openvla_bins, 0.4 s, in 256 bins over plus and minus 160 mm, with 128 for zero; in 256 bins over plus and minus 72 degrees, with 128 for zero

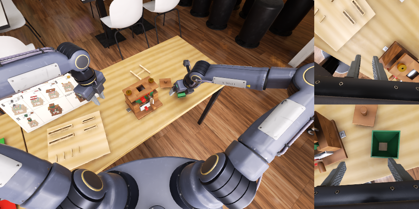R 119 -70 775, -22 25 94, 93 -24 28, 92. L -244 -22 615, 0 53 85, 39 -78 49, 25. Base. Camera 733, 0 -54 -84

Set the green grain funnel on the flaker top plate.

143 108 157 105 145 127 213 64 140 95 128 117 110 58 128 128 128
